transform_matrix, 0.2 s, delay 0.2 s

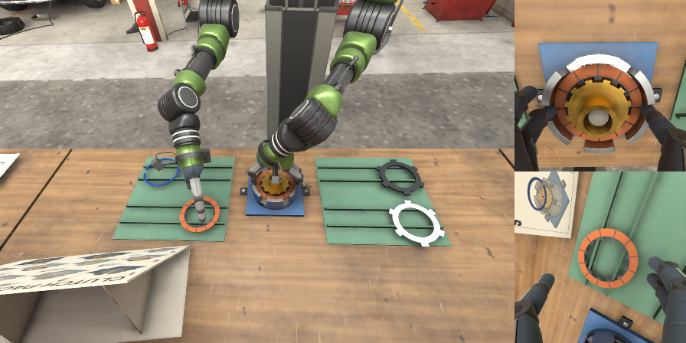R 600 -175 72, 32 3 -95, -79 -54 -29, 120, tips 0 -69 146, 12 68 147, -12 68 147. L 500 9 42, 2 0 -100, 7 -100 1, 114, tips 0 59 147, 12 -82 140, -12 -61 147. Base. Camera 885 67 588, -60 -16 -78, -21 98 -4
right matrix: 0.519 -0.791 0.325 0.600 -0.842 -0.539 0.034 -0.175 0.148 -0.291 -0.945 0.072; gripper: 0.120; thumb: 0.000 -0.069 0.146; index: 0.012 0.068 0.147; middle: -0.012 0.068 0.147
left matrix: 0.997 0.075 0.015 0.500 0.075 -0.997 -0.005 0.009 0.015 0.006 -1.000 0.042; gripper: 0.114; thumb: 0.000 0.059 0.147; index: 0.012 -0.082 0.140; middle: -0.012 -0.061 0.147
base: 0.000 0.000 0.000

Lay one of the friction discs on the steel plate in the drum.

right index: 0.012 0.067 0.147; middle: -0.012 0.068 0.146
left matrix: 0.997 0.075 0.015 0.499 0.075 -0.997 -0.004 0.009 0.015 0.006 -1.000 0.042; gripper: 0.119; thumb: 0.000 0.062 0.146; index: 0.012 -0.086 0.138; middle: -0.012 -0.065 0.147
